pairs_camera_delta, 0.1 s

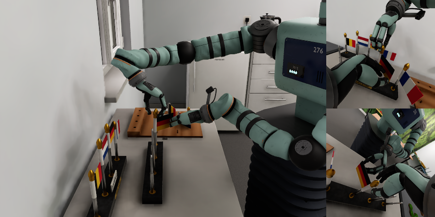R -29 13 974, 1 92 39, 94 13 -33, 26, tips 13 20 105, 20 58 105, 5 59 105. L 45 46 1025, -48 23 84, 82 -23 53, 13, tips 13 -27 104, 18 -53 106, 4 -52 105. Base. Camera 589, -1 -92 -38

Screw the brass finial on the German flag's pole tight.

R: position x=+0 y=+0 z=+1 rotation rx=+0.0 ry=+0.1 rz=+0.0 grip=-2 thumb thumb_x=+0 thumb_y=+3 thumb_z=+0 index index_x=+0 index_y=-1 index_z=+0 middle middle_x=+0 middle_y=-2 middle_z=+0 | L: position x=+0 y=+0 z=+0 thumb thumb_x=+0 thumb_y=+0 thumb_z=+0 index index_x=+0 index_y=+1 index_z=+0 middle middle_x=+0 middle_y=+0 middle_z=+0 | base forward=+0 left=+0 turn_left=+0.0
